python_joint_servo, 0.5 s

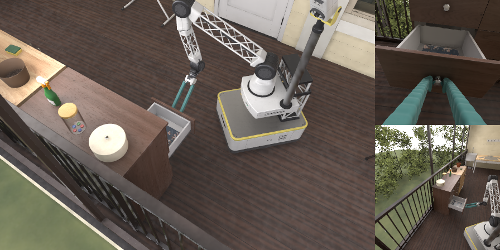R joints 31 56 140 115 56 -20, 724 -44 381, 54 55 -64, 71 -70 1, 33. Torso joints 174. Camera 879 1353 2296, -10 -55 -83, -98 20 -2
arm.servo_j([0.546, 0.982, 2.447, 2.014, 0.977, -0.348])
arm.gripper.move(0.033)
torso.move(0.174)

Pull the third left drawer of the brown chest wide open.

arm.servo_j([0.547, 0.982, 2.446, 2.014, 0.977, -0.347])
arm.gripper.move(0.050)
